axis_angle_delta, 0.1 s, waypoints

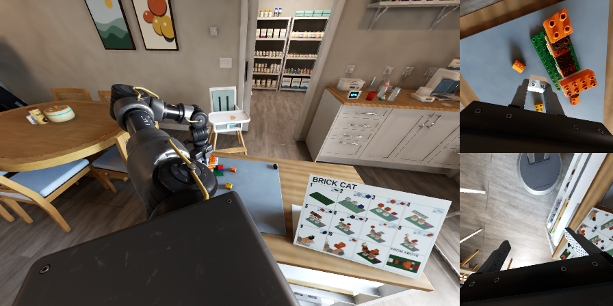R 364 -130 370, 0 0 -100, 0 100 0, 110. L 185 680 123, 0 -1 -100, 88 48 0, 31. Base. Head 67 39. Camera 83 79 691, 30 72 -63, 92 -39 0

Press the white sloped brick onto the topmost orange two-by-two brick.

right position: 0.1 0.1 0.0
left position: -1.1 2.7 1.7; rotation: 0.01 -0.01 1.00 13.6; gripper: 0.0
base: 0.0 0.0 -0.1
head: -0.6 0.1
